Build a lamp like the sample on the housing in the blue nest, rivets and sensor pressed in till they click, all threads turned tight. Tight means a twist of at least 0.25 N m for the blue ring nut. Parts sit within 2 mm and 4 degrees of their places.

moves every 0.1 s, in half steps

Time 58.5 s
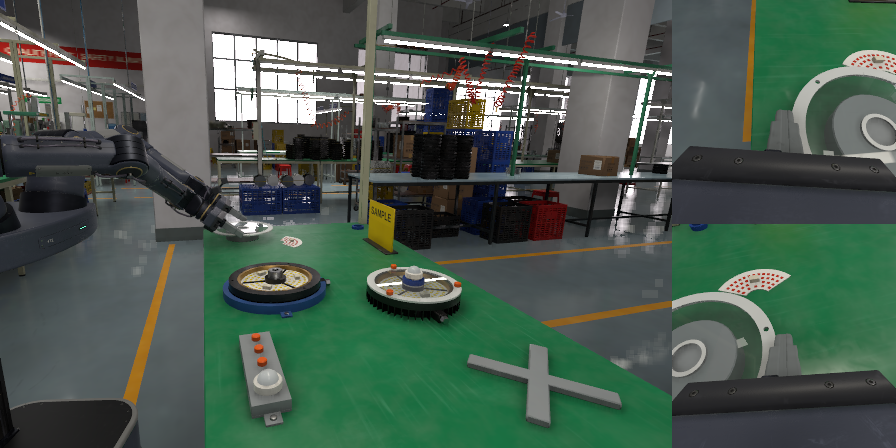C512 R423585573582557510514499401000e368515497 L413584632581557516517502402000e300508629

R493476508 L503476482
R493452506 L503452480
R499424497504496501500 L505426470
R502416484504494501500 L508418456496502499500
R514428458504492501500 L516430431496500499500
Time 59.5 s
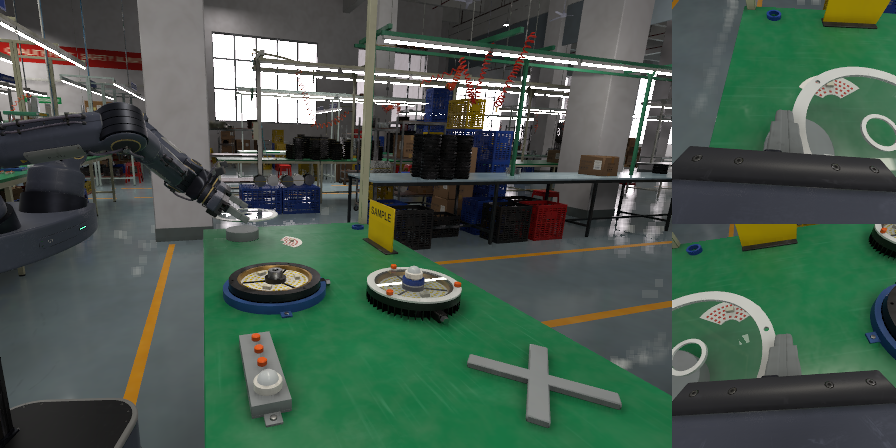C512 R433567549580557517521499402000e381497470 L419567608579557521524502403000e312493625

R532494416504488501500 L527494386496496499500e577520483
R534494417502488501500 L527494384498496499500
R532494416502488501500 L527494384498496499500
R532496416502488501500 L525494385496496499500
R532494416504488501500 L525494385496494499500
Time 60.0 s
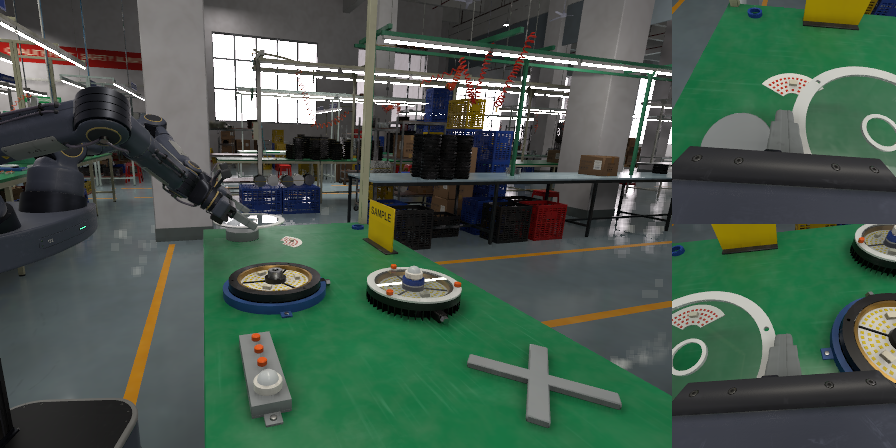C512 R444566525579557522528498404000e384492446 L426566583577557527531502405000e333498619

R532494418504488501500 L524494387496494499500
R532494416504488500500 L527494384496496499500
R532496418504486501500 L527494386496496499500
R531494420502486501500 L526494388499494497500
R532494418502488501500 L525494385499494497500e583532418
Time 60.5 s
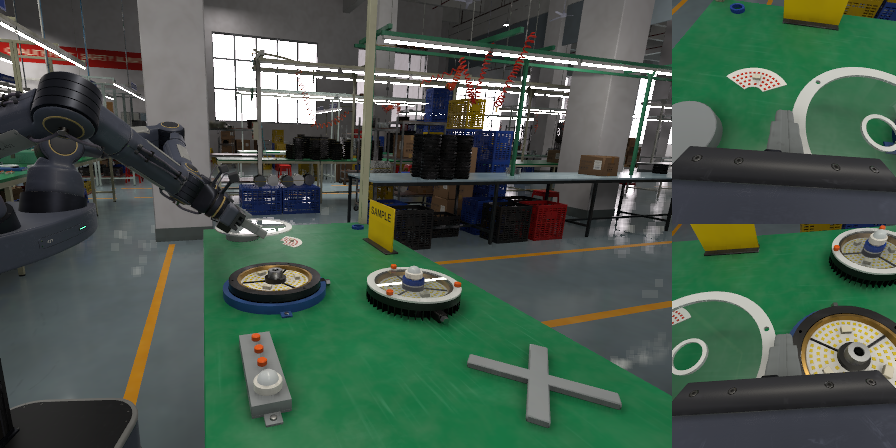C512 R455565502577557529536499407000e381489426 L433566558575557532538502408000e354504604

R532496418504488501500 L525494385496494499500e574532413
R531496420504488501500 L526494388496496499500e568526408
R531496420502488501500 L526494388496496499500e561522403
R533490420503488499500 L527490386497494497500e557518397
R528498421504488501500 L524496387498494499500e548526396
